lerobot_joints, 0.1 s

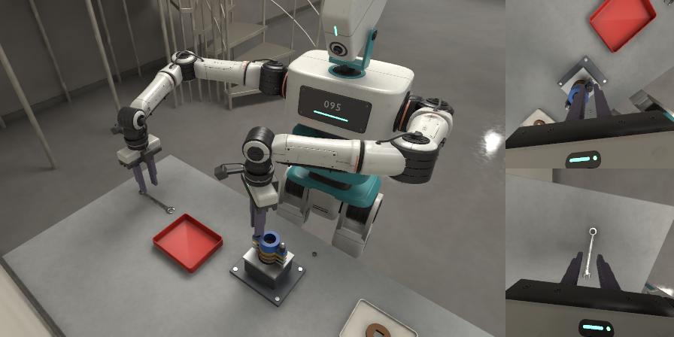R joints 99 76 -108 89 -88 81 -72, 435 -494 922, 0 0 -100, -100 9 0, 35. L joints 102 2 -96 75 -77 88 -148, 465 -45 1016, 0 0 -100, -64 -77 0, 19. Torso joints 396. Base. Camera 952 241 1671, -66 -41 -63, -53 85 1
{"right_j1.pos": 99.2, "right_j2.pos": 76.5, "right_j3.pos": -108.3, "right_j4.pos": 89.4, "right_j5.pos": -87.7, "right_j6.pos": 80.6, "right_j7.pos": -72.2, "right_grip.pos": 27, "left_j1.pos": 101.6, "left_j2.pos": 2.5, "left_j3.pos": -95.6, "left_j4.pos": 75.4, "left_j5.pos": -77.4, "left_j6.pos": 88.1, "left_j7.pos": -147.5, "left_grip.pos": 15, "t1.pos": 395.7, "forward.pos": 0.0, "left.pos": 0.0, "turn_left.pos": 0.0}

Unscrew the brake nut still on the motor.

{"right_j1.pos": 99.2, "right_j2.pos": 76.5, "right_j3.pos": -108.3, "right_j4.pos": 89.4, "right_j5.pos": -87.7, "right_j6.pos": 80.6, "right_j7.pos": -72.3, "right_grip.pos": 27, "left_j1.pos": 101.5, "left_j2.pos": 2.3, "left_j3.pos": -95.6, "left_j4.pos": 75.0, "left_j5.pos": -77.3, "left_j6.pos": 88.3, "left_j7.pos": -147.7, "left_grip.pos": 0, "t1.pos": 395.7, "forward.pos": 0.2, "left.pos": 0.0, "turn_left.pos": 0.0}
